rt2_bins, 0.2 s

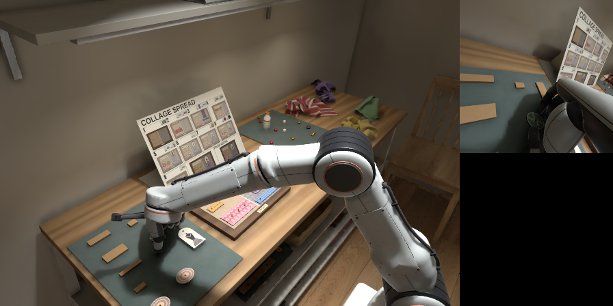R 700 188 5, 5 5 -100, 75 -66 0, 19, tips 24 38 154, 24 95 156, 9 62 105, -14 57 94, -30 56 85. Base. Camera 76 600 790, 54 -64 -54, -75 -66 3

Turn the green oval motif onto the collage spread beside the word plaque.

0 128 128 128 128 128 128 223 128 131 128 128 126 127 128 128 128 128 128 128 128 128 128 128 128 128
